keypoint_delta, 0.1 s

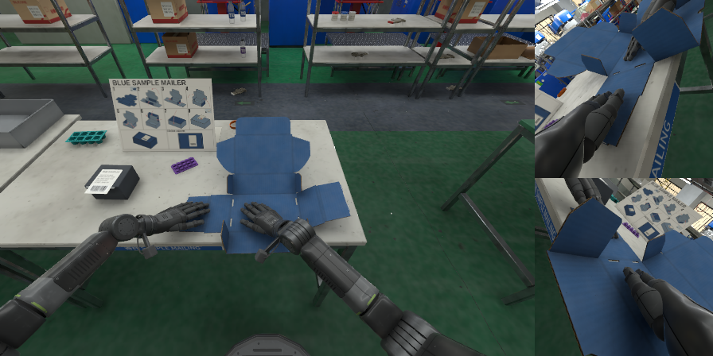R -21 682 389, -13 98 17, -60 -21 77, 32, tips 55 104 75, 27 145 95, 4 157 98, -18 146 96, -39 120 88. L -277 679 391, 11 98 13, -68 17 -71, 32, tips 55 -104 74, 26 -145 95, 4 -157 97, -19 -147 95, -40 -123 85. Base. Head 0 46. Camera 1446, 0 72 69, 100 0 0

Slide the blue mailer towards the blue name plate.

R501507463495496504515506480i502500498m502492508r501496505l500502497 L502505470507498503489505481i501503502m500506508r501503503l500500500 B500500500
